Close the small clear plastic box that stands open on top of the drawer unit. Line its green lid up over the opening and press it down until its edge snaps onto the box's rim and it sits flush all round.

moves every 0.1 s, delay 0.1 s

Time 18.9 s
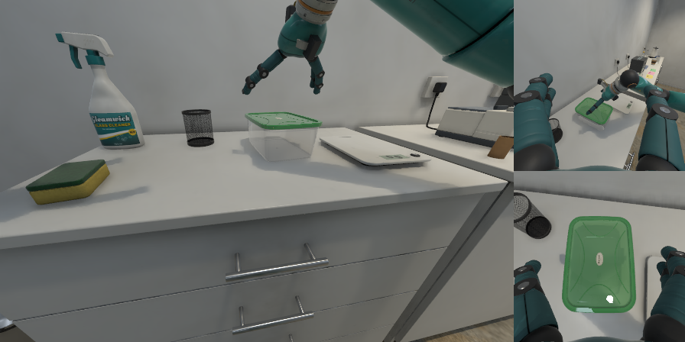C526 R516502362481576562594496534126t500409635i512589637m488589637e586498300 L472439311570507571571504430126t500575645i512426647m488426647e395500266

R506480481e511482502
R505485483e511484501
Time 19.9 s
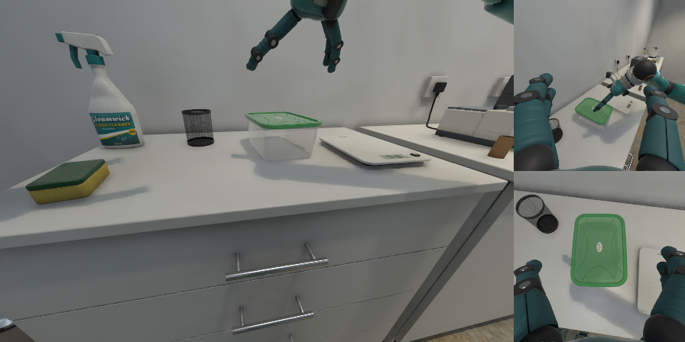C526 R519493353481577561594496534126t500410636i512589637m488589637e593487301 L472439311570507571571504430126t500575645i512426647m488426647e395500267

hold
hold
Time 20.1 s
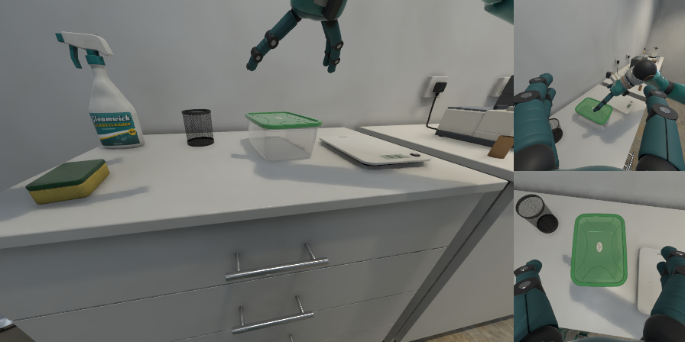C526 R519493353481577561594496534126t500410636i512589637m488589637e593487301 L472439311570507571571504430126t500575645i512426647m488426647e395500267

hold
hold
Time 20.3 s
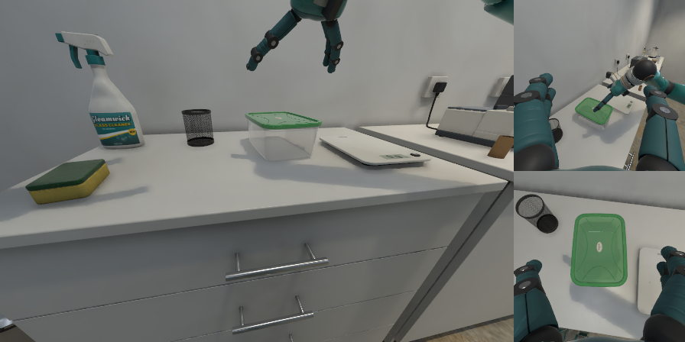C526 R519493353481577561594496534126t500410636i512589637m488589637e593487301 L472439311570507571571504430126t500575645i512426647m488426647e395500267

hold
hold
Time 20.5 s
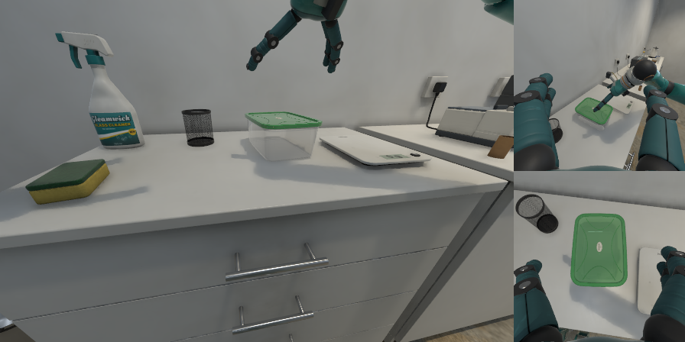C526 R519493353481577561594496534126t500410636i512589637m488589637e593487301 L472439311570507571571504430126t500575645i512426647m488426647e395500267

done
